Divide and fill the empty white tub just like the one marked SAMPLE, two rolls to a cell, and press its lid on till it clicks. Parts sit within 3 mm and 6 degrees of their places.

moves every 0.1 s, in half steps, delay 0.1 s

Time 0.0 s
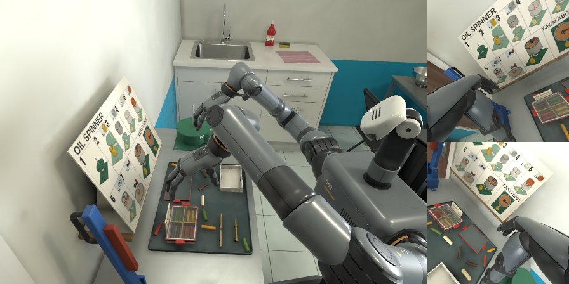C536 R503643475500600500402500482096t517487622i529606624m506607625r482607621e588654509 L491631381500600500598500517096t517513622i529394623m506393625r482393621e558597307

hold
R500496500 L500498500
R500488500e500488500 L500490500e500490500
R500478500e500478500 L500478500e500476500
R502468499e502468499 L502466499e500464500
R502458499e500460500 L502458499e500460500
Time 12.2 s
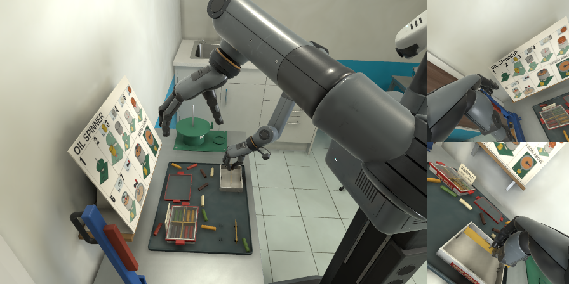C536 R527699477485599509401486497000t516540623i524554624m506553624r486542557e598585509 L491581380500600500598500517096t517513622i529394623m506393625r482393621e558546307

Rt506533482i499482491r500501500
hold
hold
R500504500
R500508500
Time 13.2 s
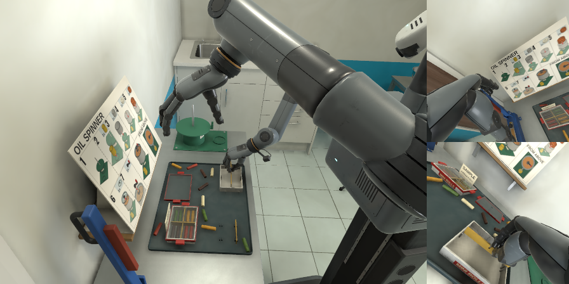C536 R527701476485599508401485497000t516540623i524554624m506553624r486543557e600588510 L491581381500600500598500517096t517513622i529394623m506393625r482393621e558546307

R500506500494500501500
R500506500494500501500e507508501
R500506500493498499500
R500506500
R500506500496500500500
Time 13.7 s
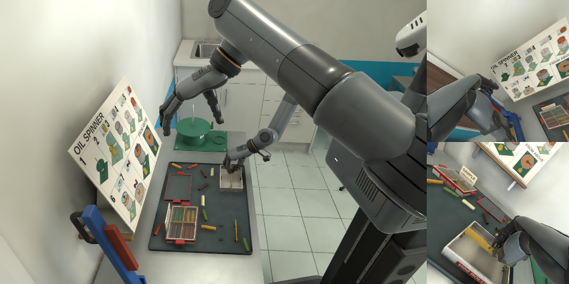C536 R527703476485599503401485497000t516540623i524554624m506553624r486543557e602591510 L491581381500600500598500517096t517513622i529394623m506393625r482393621e558546306

R500506500
R500506500
R500508500
R500510500
R500510500
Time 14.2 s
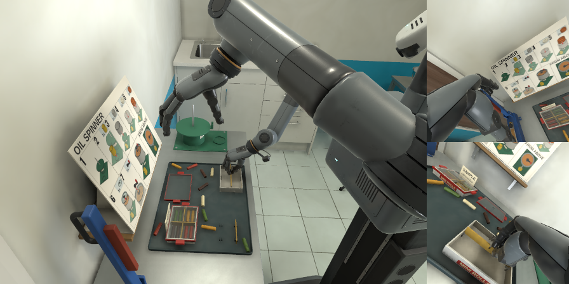C536 R527705476485599501401485498000t516540623i524554624m506553624r486543557e604594510 L491581381500600500598500517096t517513622i529394623m506393625r482393621e558546306

R499508498
R500508500
R500504500
R500504500
hold
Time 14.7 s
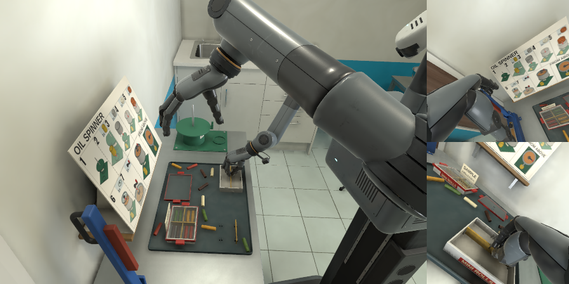C536 R527706476485599501401485497000t516540623i524554624m506553624r486543557e605596510 L491581381500600500598500517096t517513622i529394623m506393625r482393621e558546306

R500502500
R500502500
R500500500
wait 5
Rt506531484
Rt503516494i499491496m500492496
Rt500499500i500501500m500499500
Rm500501500
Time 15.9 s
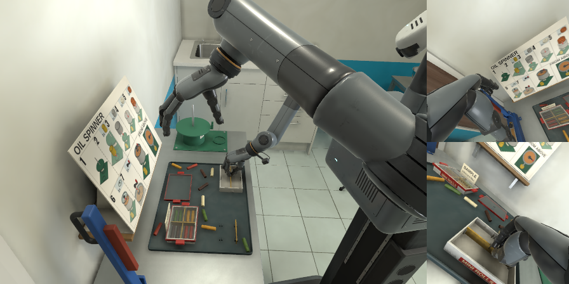C536 R527707476485599501401485498000t516540623i524554624m506553624r486543557e605596510 L491581381500600500598500517096t517513622i529394623m506393625r482393621e558546306

Rt500499500i500502500m500502500
Rt500499500i500502500m500502500
Rt500498500i500503500m500503500
Rt500494500i501506500m500506500r500498504
Ri500504500r500499505
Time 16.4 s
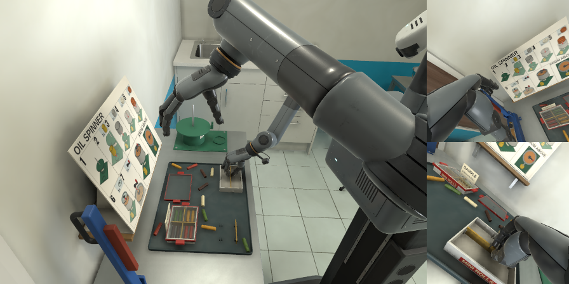C536 R527707476485599501401485498003t516537623i524557624m506556625r486543557e605596510 L491581381500600500598500517096t517513622i529394623m506393625r482393621e558546306

Rr500499505
Rr500499505
R500496500r500499505
R500488500r500499504
R500482500
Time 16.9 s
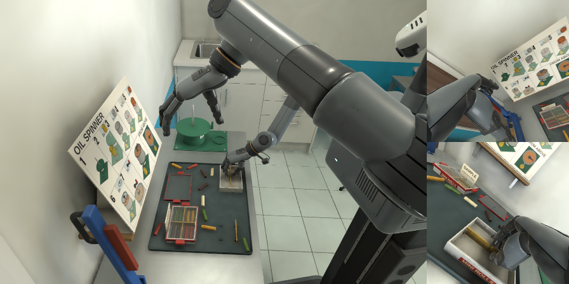C536 R527707476485599501401485498013t516532623i525561624m506561625r487541564e605596510 L491581381500600500598500517096t517513622i529394623m506393625r482393621e558546306

R500478500
R502482499
hold
R500498500
hold
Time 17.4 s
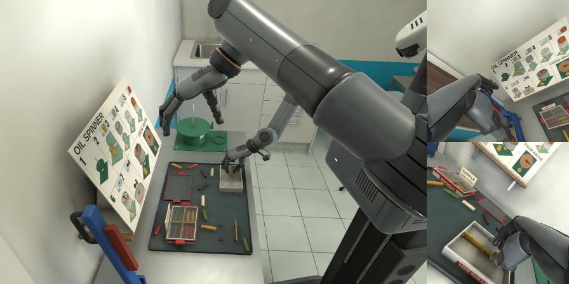C536 R527702476485599501401485497013t516532623i525561624m506561625r487540566e604591510 L491581380500600500598500517096t517513622i529394623m506393625r482393621e558546306

hold
R501492488
R501482470
R501484441
R500496412
R501502396501502497500
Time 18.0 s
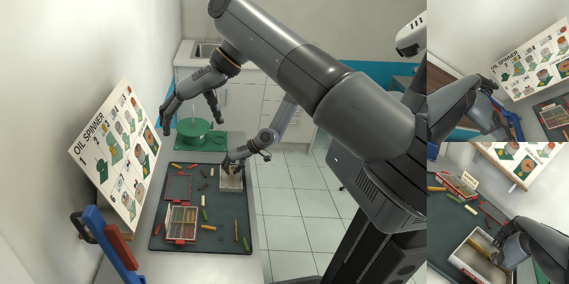C536 R527700469485599501401485498013t516532623i525561624m506561625r487540566e601590510 L491581381500600500598500517096t517513622i529394623m506393625r482393621e558546307

R502504391e495588494
R504504390e495598487
R502504389
R502504389499500498500
R502504391501500497500
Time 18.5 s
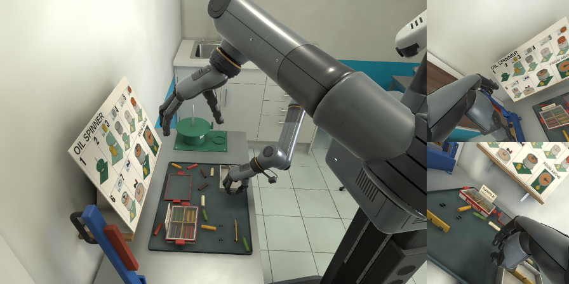C536 R528701437486599502401486499013t516532623i525561624m506561625r487540566e600621505 L491581381500600500598500517096t517513622i529394623m506393625r482393621e558546307

R502504394e480602447
R502504402499500498500e475588443
R499504424e480566452
R499502446
R501500470
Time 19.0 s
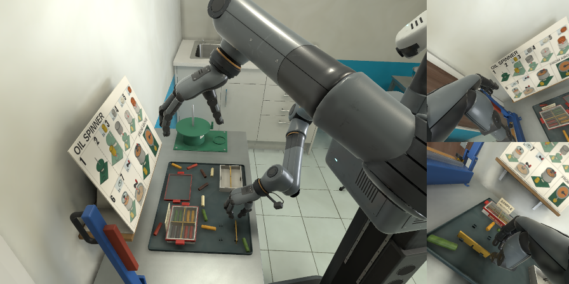C536 R528703414487599502401487499013t516532623i525561624m506561625r487540566e595640493 L491581380500600500598500517096t517513622i529394623m506393625r482393621e558546307

R502500486
R501500493
hold
hold
hold
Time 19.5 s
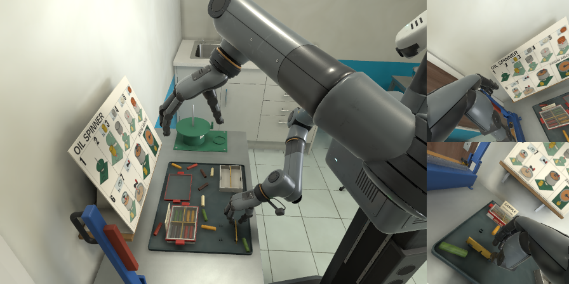C536 R528703409487599502401487499013t516532623i525561624m506561625r487540566e594644490 L491581381500600500598500517096t517513622i529394623m506393625r482393621e558546307

hold
R500512500
R500524500
R500524500
R500518500499500498500
R500512500
